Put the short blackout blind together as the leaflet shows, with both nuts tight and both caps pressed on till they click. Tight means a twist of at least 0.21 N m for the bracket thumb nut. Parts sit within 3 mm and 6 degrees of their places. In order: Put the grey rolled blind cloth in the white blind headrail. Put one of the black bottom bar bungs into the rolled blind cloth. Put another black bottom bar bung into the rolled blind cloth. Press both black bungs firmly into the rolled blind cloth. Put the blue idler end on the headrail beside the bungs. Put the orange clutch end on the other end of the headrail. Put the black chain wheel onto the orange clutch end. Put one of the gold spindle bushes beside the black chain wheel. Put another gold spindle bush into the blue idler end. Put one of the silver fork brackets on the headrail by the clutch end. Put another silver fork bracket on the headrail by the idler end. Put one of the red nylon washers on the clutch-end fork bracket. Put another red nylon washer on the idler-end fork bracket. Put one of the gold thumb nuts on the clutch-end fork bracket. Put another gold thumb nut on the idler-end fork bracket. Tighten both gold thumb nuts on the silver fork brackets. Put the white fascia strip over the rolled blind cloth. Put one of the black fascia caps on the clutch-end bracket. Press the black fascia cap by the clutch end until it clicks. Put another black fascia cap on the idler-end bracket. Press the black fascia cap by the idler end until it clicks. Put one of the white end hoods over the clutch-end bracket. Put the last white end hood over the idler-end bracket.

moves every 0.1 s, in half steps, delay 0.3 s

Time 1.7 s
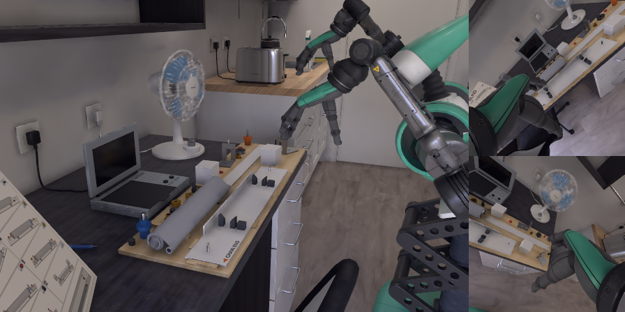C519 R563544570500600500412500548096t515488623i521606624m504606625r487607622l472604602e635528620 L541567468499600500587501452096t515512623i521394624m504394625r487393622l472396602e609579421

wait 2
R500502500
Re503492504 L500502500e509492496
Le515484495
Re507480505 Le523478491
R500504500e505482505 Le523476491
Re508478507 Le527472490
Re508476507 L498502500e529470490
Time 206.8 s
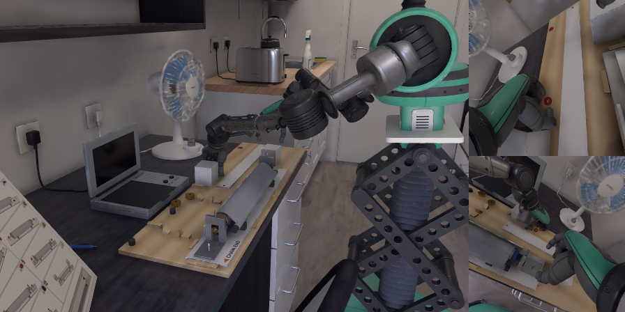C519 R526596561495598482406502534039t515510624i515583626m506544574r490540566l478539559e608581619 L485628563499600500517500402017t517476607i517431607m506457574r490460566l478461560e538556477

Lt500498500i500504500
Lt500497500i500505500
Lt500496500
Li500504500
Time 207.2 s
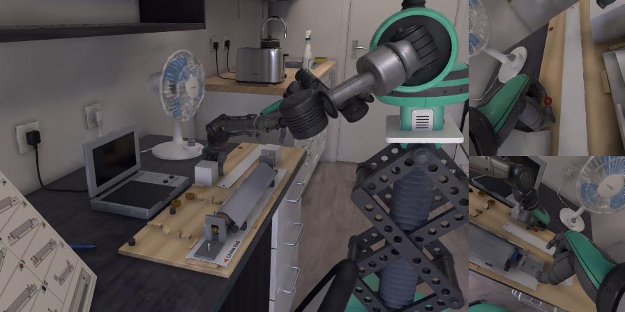C519 R526596561495598482406502534039t515510624i515583626m506544574r490540566l478539559e608581619 L485628563499600500517500402010t517471606i518437608m506457574r490460566l478461560e538556477

Lt500499500i500501500
Lt500499499i500502499m500500499r500500499l501500499
Lt501498498i501504498m500500497r500500497l501500497
L500498498
L500494498t501497498i501505498m500500497r500500497l501500497
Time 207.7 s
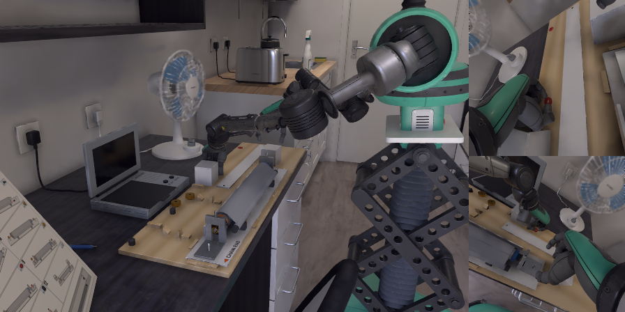C519 R526596561495598482406502534039t515510624i515583626m506544574r490540566l478539559e608581619 L485627563499600500517500402006t517468607i518439608m506457574r490460566l478461560e538556477

L504478499m500500497r500500497l501500497
L511454496m500500497
L519430486m500500497r500500497l500500498
L530414469
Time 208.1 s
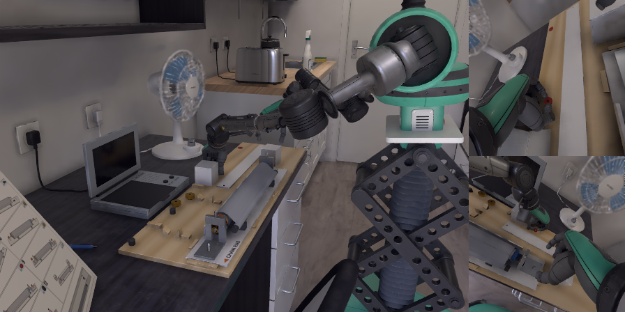C519 R526596561495598482406502534039t515510624i515583626m506544574r490540566l478539559e608581619 L485627563499600499517500402006t518468606i518439608m506457571r490460563l479461556e538556477

L532410446t499497499m500500497r500499498l500499498e505454419
L525416425
L514426409500498500500
L505440399500494498500t500497498m500499499r500499499l500499499
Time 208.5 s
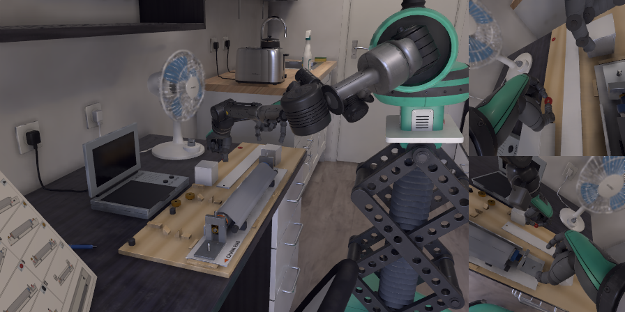C519 R526596562495598482406502534039t515510624i515583626m506544574r490540566l478539559e608581619 L489612559498600500517500402006t518468606i518439608m506457567r490460559l479461554e538551468

L495452391500488498500
L490462386500482498500
L485472382500478498500r499498499
L482478383500474498500
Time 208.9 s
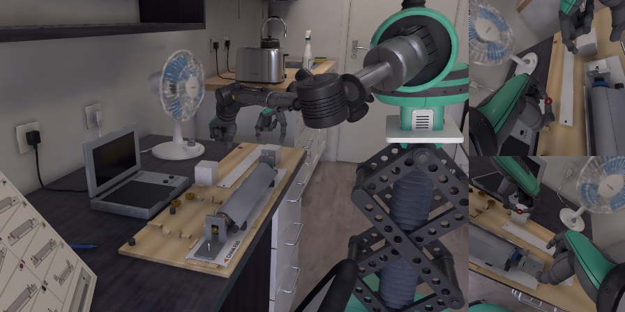C519 R526596561495598482406502534039t515510624i515583626m506544574r490540566l478539559e608581619 L492598540498600500520500402006t518468607i518440608m506456565r490459558l479459552e542542450

L480484384502474500500
L478490384502474500500
L477496382500474500500
L477502382500474500500
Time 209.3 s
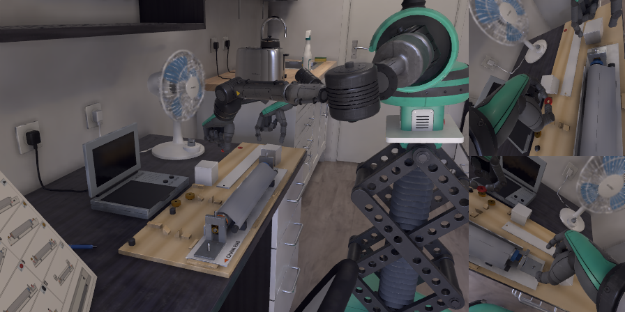C519 R526596561495598482406502534039t515510624i515583626m506544574r490540566l478539559e608581619 L489593516498600500536500407006t518468607i518439608m506456565r490457557l478459552e553535435

L475506383500474500500
L475510383500474498500
L478516384500474498500
L478522386500474500500
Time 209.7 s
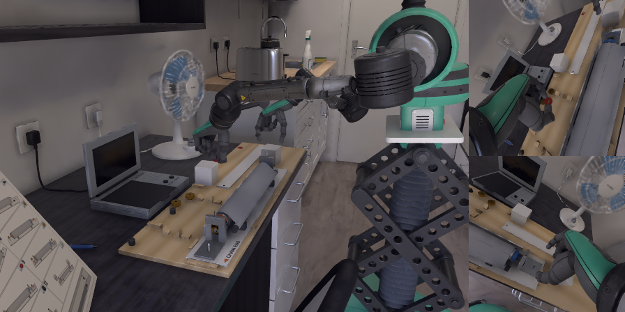C519 R526596561495598482406502534039t515510624i515583626m506544574r490540566l478539559e608581619 L484592491498600500553501415006t518468607i518439608m506456565r490457557l478459552e563527425

L480530388498474500500
L485536389498474500500
L492546393500474500500
L497556400500474502500
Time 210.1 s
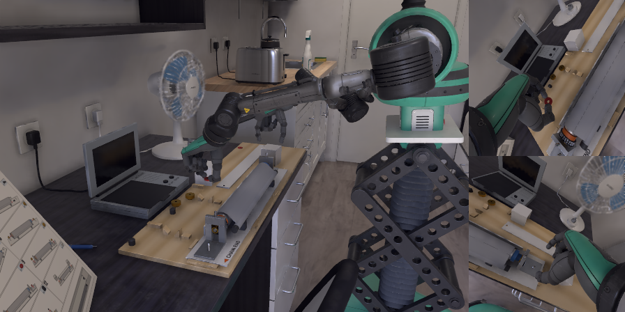C519 R526596561495598482406502534039t515510624i515583626m506544574r490540566l478539559e608581619 L480596467499600500568501427006t518468607i518439608m506456565r490457557l478459552e569523422

L507564419500474502500
L516570441500478500500
L521562463500482500500
L519544484498488500500
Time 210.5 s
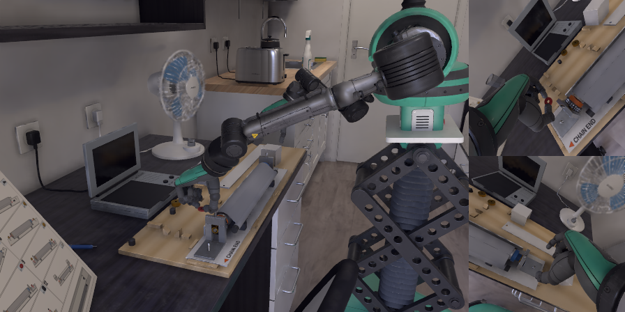C519 R526596561495598482406502534039t515510624i515583626m506544574r490540566l478539559e608581619 L478607446499600500580501441006t518468607i518439608m506456565r490457557l478459552e571522421

L513524495498494500500
L506510501
hold
hold
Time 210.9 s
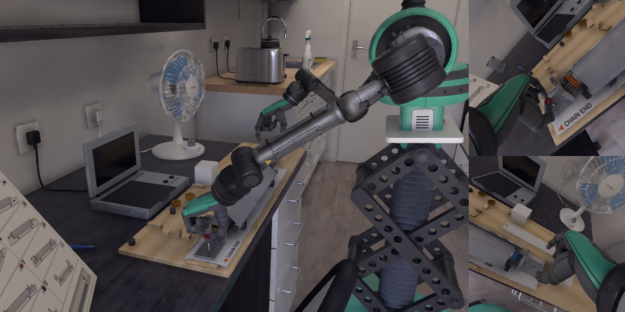C519 R526596561495598482406502534039t515510624i515583626m506544574r490540566l478539559e608581619 L482618439499600500587501450006t518468607i518439608m506456565r490457557l478459552e572523421

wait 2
L500502500502500498500
L498506500503498493500
L498512498503498493500
L498516498501500494500
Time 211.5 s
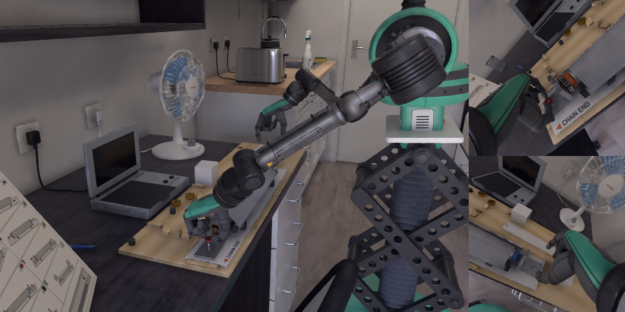C519 R526596561495598482406502534039t515510624i515583626m506544574r490540566l478539559e608581619 L483619439499600499587501450006t518468607i518439608m506456565r490457557l478459552e572523421

L500520500
L500520500
L500518498
L500514500
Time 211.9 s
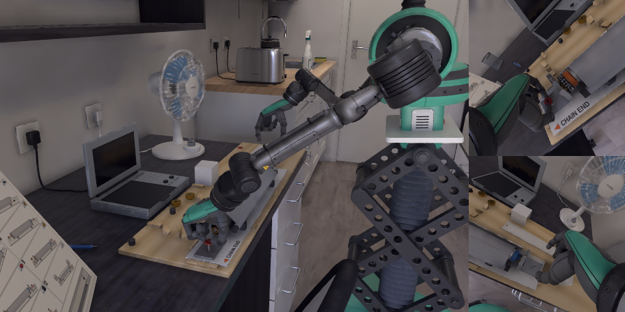C519 R526596561495598482406502534039t515510624i515583626m506544574r490540566l478539559e608581619 L482621439503600501587498451006t518468607i518439608m506456565r490457557l478459552e570526422

hold
L500502500
hold
hold
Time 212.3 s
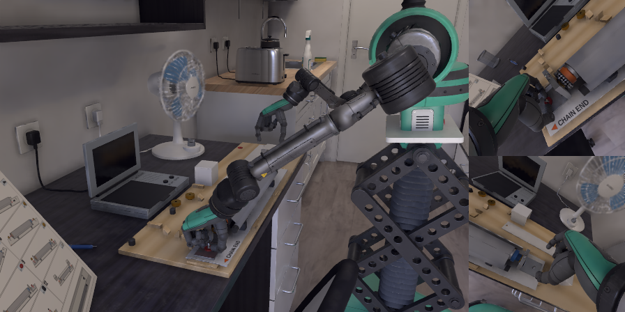C519 R526596561495598482406502534039t515510624i515583626m506544574r490540566l478539559e608581619 L482625439504600501587497451006t518468607i518439608m506456565r490457557l478459552e569528423

hold
Ri500501500
Rt500495501i500507501
Rt500487501i500514500
Rt500482499i500518498
Rt500484497i500515497
hold
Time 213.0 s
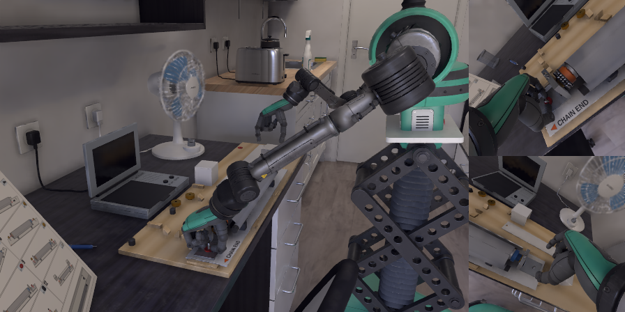C519 R526596561495598482406502534041t515509625i515586626m506544574r490540566l478539559e608581619 L482625439504600501587497451006t518468607i518439608m506456565r490457557l478459552e568528423

hold
Rt501498500
hold
hold
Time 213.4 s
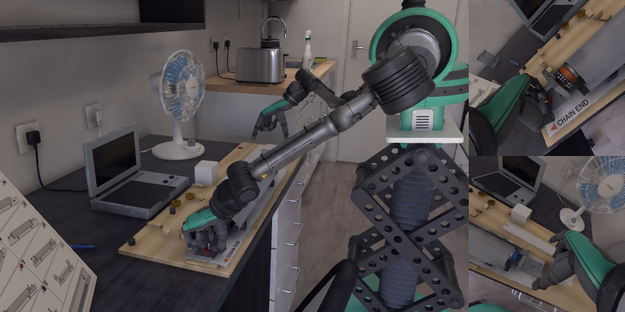C519 R526596561495598482406502534070t515490623i515606624m506544574r490540566l478539559e608581619 L482625439504600501587497451006t518468607i518439608m506456565r490457557l478459552e568528423

Rt500510502i500495502 Lt500498499i501503499
Rt499512502i500490502 Lt500499500i500501500
Rt499511501i500489502 Lt500501500i500499500
Rt500509499i500488499 Lt500502500i500498500
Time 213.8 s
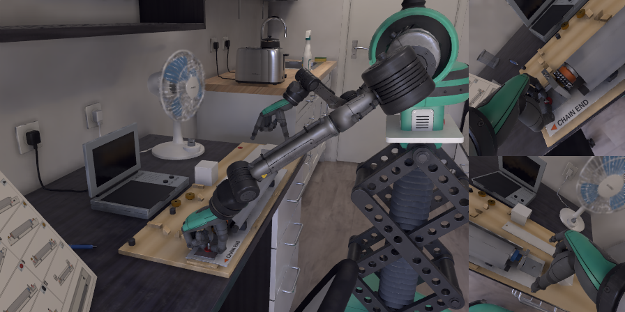C519 R526596561495598482406502534073t515487623i515606623m506544574r490540566l478539559e608581619 L482625439504600501587497451006t518468607i518439608m506456565r490457557l478459552e568528423

Rt500509494i500489493 Lt500503500i500497500
Rt500510488i500489488 Lt500506500i499493500m500501504r500500502l500501502
Rt501511484i501489484 Li498492500m500500506r501503504l500501504
Rt501509487i501490489 Li498493500m500501507l500501503
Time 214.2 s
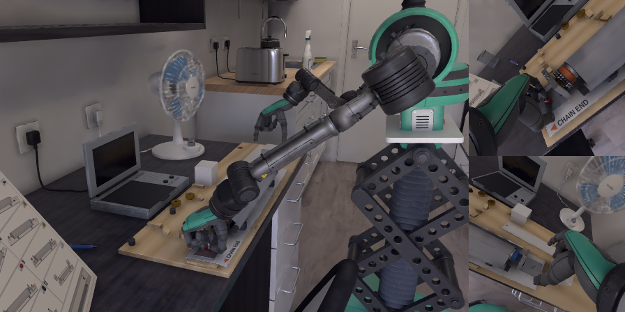C519 R526596561495598482406502534052t515501625i515593626m506544574r490540566l478539559e608581619 L482625439504600501587497451007t518469607i518439608m506456565r490457557l478459552e569528423

Rt501511493i501490494 Lm500500505r500500502l501502503
Rt500501499i500501501 Lt499500500m500500503r500500502l501501503
Rt500501499i500499499 Lm500500502
Rt500503499i500497499 Lr500500502
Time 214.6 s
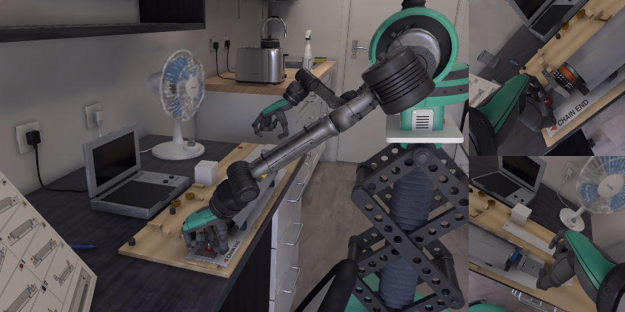C519 R526596561495598482406502534030t516515609i516577609m506544574r490540566l478539559e608581619 L482625439504600501587497451017t518475607i517431608m506456571r490460561l478460555e569528423

Lr500500502l500500502
Rt501504500 Lr500500502
Rt500501499i500497499 Li500501500r500500502
Rt500499500i500499500 Lr500500502
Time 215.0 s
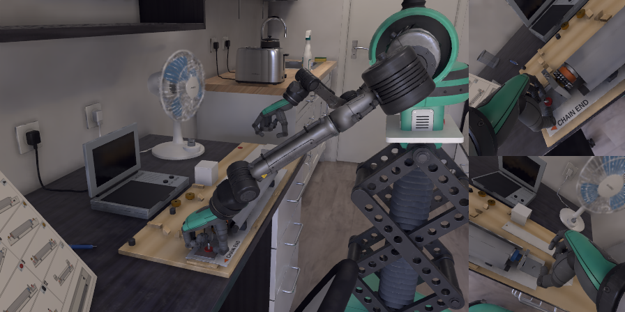C519 R526596561495598482406502534024t516519607i516573608m506544574r490540566l478539559e608581619 L482625439504600501587497451017t517475607i517430608m506457574r490460563l479461558e569528423

R500500508500498500500t500500499i500498500 L500496500
R496500528502494500500t501501500i500501500 L500488500
R489504553504486501500i500501500 L500472500i500501500
R481512584504478501500 L500454500
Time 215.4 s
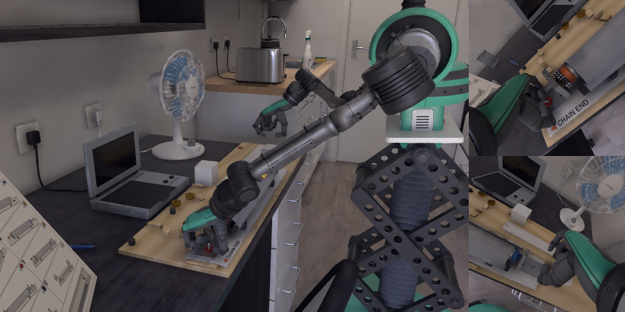C519 R526596561495598482406502533019t516522606i517569607m506544574r490540566l478539559e608581619 L482625439504600501587497451017t517475607i517430608m506457574r490460566l478461560e569528423

R479522603506472501500 L500444502
R476530609506470501500 L500448502
R474536608508470500500 L500462502
R471542604508470500500
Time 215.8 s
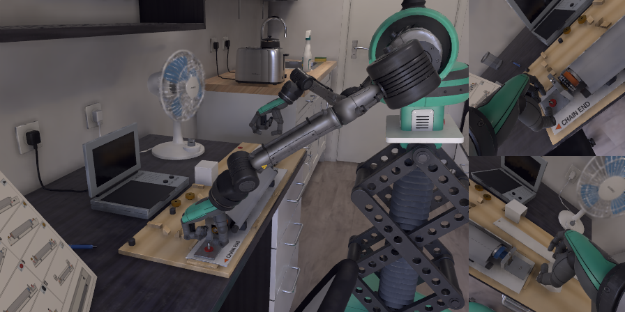C519 R523598574497599484403501522018t517524606i517570607m506544574r490540566l478539559e612579626 L482618439503600501587497451016t517475607i517431608m506457574r490460566l478461560e570525422

R469544603508470500500 L500494498
R467546603506470501500
R466548601506470501500
R463548598508470500500
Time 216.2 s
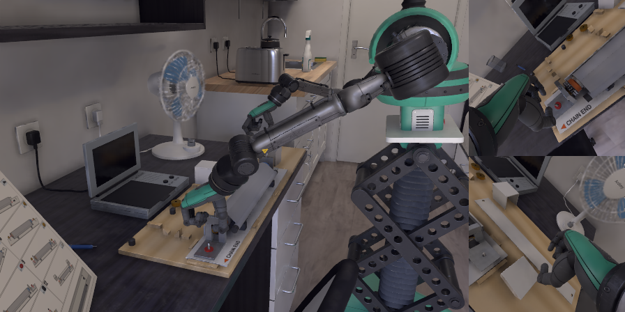C519 R518606596500599489400500500018t517524606i517570607m506544574r490540566l478539559e618573638 L482612439503600501587497451016t517475607i517431608m506457574r490460566l478461560e572521420

R462548592508472500500
R462542580506474501500
R467534566506478501500
R475522546504486501500
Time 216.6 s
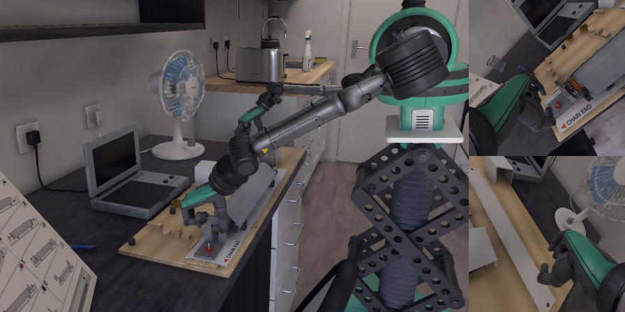C519 R510616617502600494402501479018t517524606i517570607m506544574r490540566l478539559e616568643 L482612439504600501587497451016t517475607i517431608m506457574r490460566l478461560e572521420

R485514528502492502500
R494506511502496502500
hold
hold
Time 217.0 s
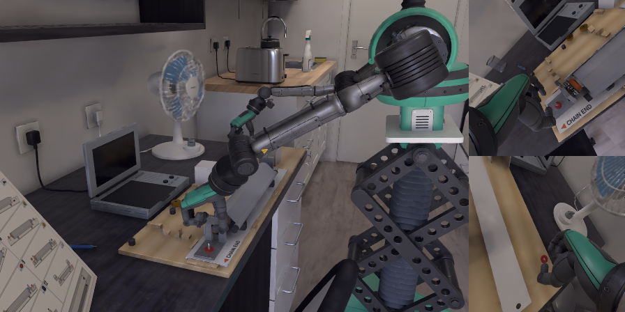C519 R503622629502600497406501466018t517524606i517570607m506544574r490540566l478539559e609566641 L482612439504600501587497451016t517475607i517431608m506457574r490460566l478461560e572521420

hold
hold
R500506500
R498514500
R498520498502500502500
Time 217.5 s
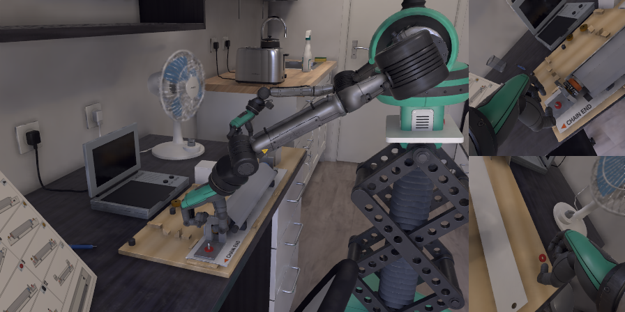C519 R503623630502600498406501465018t517524606i517570607m506544574r490540566l478539559e608565641 L482612439504600501587497451016t517475607i517431608m506457574r490460566l478461560e572521420

R498522498
R500518500
R500510502
R500504500
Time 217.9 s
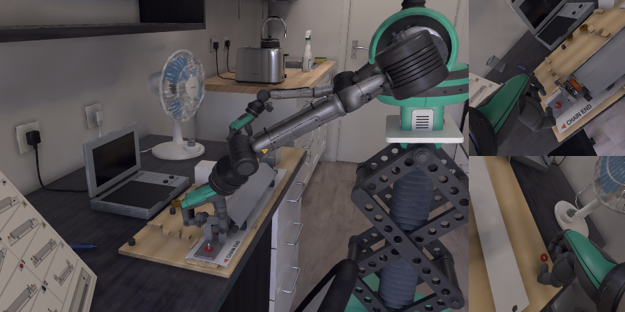C519 R503626630501600499406501465018t517524606i517570607m506544574r490540566l478539559e607566640 L482612439504600501587497451016t517475607i517431608m506457574r490460566l478461560e572521420

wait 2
Rt500505500i500496501
hold
Ri500496501
Ri500496500
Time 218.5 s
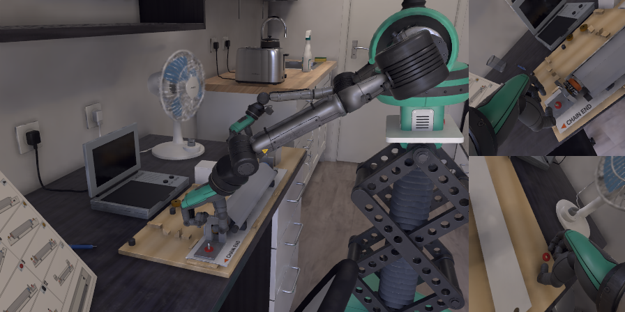C519 R502628630501600499406500465018t517524606i517570607m506544574r490540566l478539559e607567639 L482612439504600501587497451016t517475607i517431608m506457574r490460566l478461560e572521420

Rt500501500i500495500
Rt500502500
Rt500503501i500496501
Rt500503500i500496500
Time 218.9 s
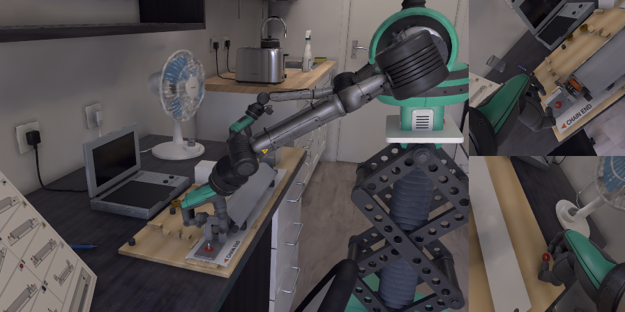C519 R502628630501600499406500465011t517529606i517566607m506544574r490540566l478539559e607567639 L482612439504600501587497451016t517475607i517431608m506457574r490460566l478461560e572521420

Rt500503500i500495500
Rt500500499i500499500
Rt501501499i501498499m500500499r500500499l501501499
Rt501503498i501497498m500500497r500500497l501500497
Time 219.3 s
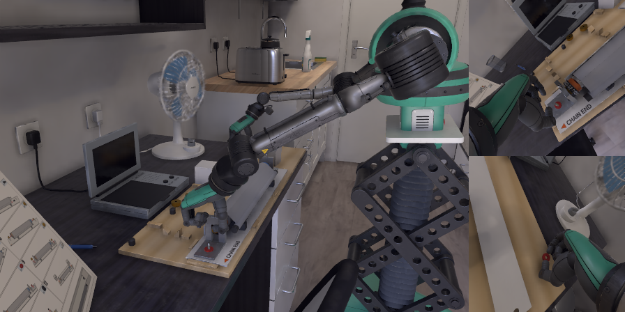C519 R502628630500600499406500465007t517531607i518562608m506544574r490540566l478539559e607567639 L482612439504600501587497451016t517475607i517431608m506457574r490460566l478461560e572521420

R502500502
R502494500t500503499i500496499m500500497r500500497l501500497
R500480498500502500500m500500497r500500497
R499460494500504500500t500503499m500500497l500500498
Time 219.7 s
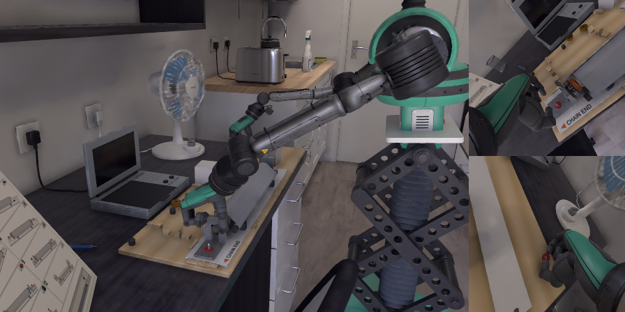C519 R502628630501600499406500465006t518531606i518561607m506544573r490540565l479539558e607567639 L482612439504600501587497451016t517475607i517431608m506457574r490460566l478461560e572521420

R501444477500510500500m500500497r500500497l500500498
R506434452500518500500
R513438426500524500500m500500497r500501498l500501498
R520450410500526500500e510506500
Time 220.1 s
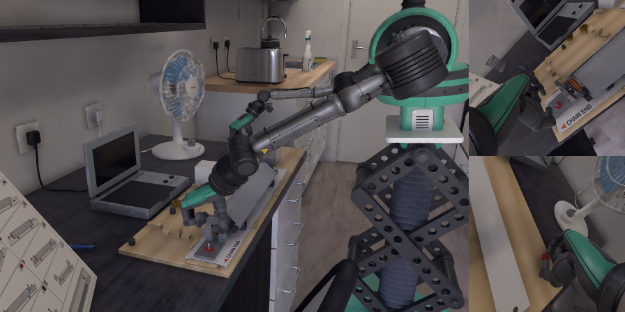C519 R503624629501600499406501467006t518532607i518561608m506544569r490540561l479539555e608566640 L482612439504600501587497451016t517475607i517431608m506457574r490460566l478461560e572521420

R526466399500526500500
R529476394500526498500r500501499l500501499
R530482391498528498500
R531488393500528500500
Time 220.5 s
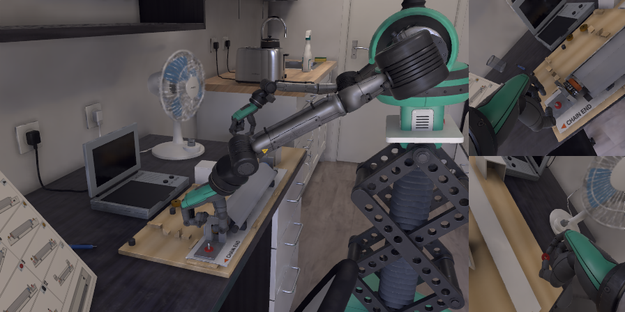C519 R505612616500600500402500481006t518532607i518561608m506544565r490541559l479540553e611566641 L482612439504600501587497451016t517475607i517431608m506457574r490460566l478461560e572521420

R533494395500526500500
R537502394500526500500
R540510398500526500500
R541520402500526498500e488530441
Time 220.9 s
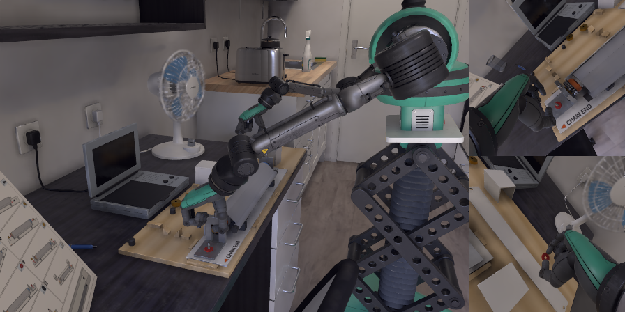C519 R512608594501600499400501501006t518532607i518561608m506544565r490541558l478541552e610572635 L482612439504600501587497451016t517475607i517431608m506457574r490460566l478461560e572521420

R539530414500526498500
R536540429500522500500
R532542450500518500500
R523534473500512500500
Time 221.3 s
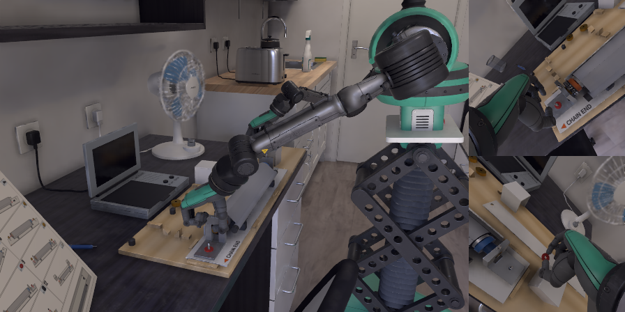C519 R520609573501600499402501519006t518532607i518561608m507544565r490541558l478541552e608579624 L482612439504600501587497451016t517475607i517431608m506457574r490460566l478461560e572521420

R512522489500506500500
R505510497
hold
hold
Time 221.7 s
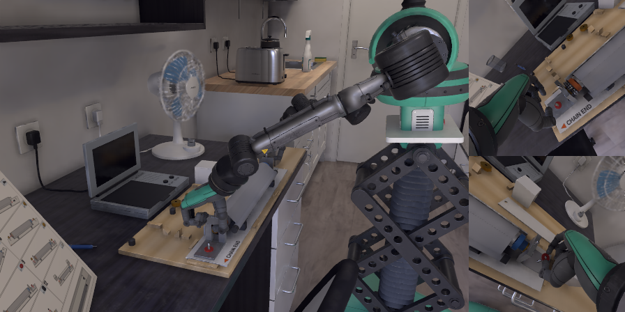C519 R526617562501600499405501532006t518532607i518561608m506544565r490541558l478541552e610583615 L482612439504600501587497451016t517475607i517431608m506457574r490460566l478461560e572521420

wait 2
R498502502
R499506504498500502500
R499512504
R501514504496500503500
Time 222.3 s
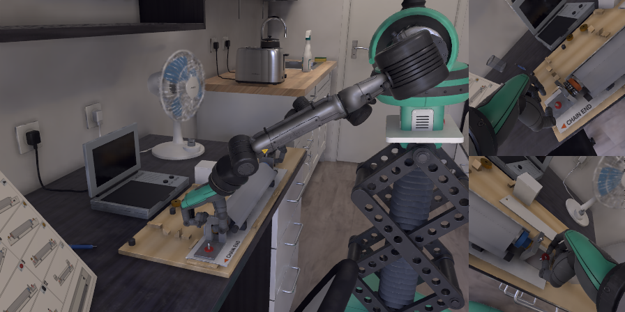C519 R527618562501600499406501533006t518532607i518561608m507544565r490541558l478541552e610584615 L482612439504600501587497451016t517475607i517431608m506457574r490460566l478461560e572521420

R500518502
R500518502
R500516500
R502512500
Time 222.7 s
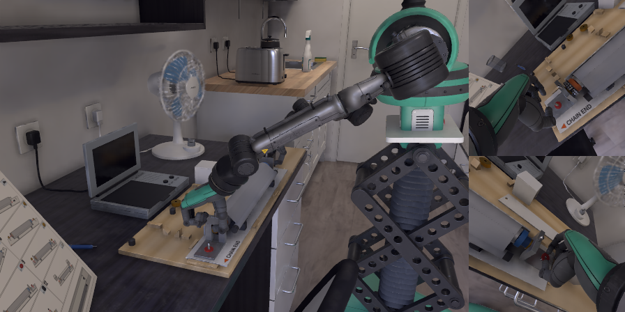C519 R527620562499600498406500533006t518532607i518561608m507544565r490541558l478541552e612584616 L482612439504600501587497451016t517475607i517431608m506457574r490460566l478461560e572521420

R502508500
hold
hold
hold
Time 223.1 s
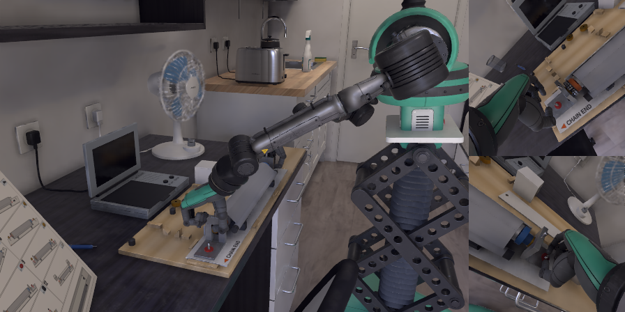C519 R527624562499600497406500533006t518532607i518561608m507544565r490541558l478541552e613585616 L482612439504600501587497451016t517475607i517431608m506457574r490460566l478461560e572521420

hold
Rt500502499i500498499
Rt499500500i500499500
Rt500499500i500501500
Rt500498500i500502500
Rt500497500i499503500
Rt500494500i499507500m500499504r500499504l501498502
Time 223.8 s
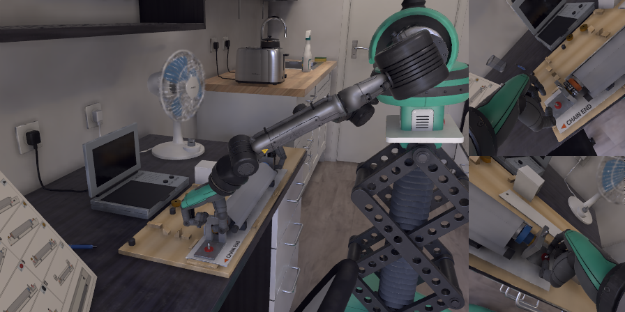C519 R527624563499600497406500533006t517532607i518561608m506544565r490541558l478541552e613585616 L482612439504600501587497451016t517475607i517431608m506457574r490460566l478461560e572521420

Rm500500506l500498505
Rm500500506l500499505
Rm500500505r500500502l500500503
Rm500500504r500500502l501500502
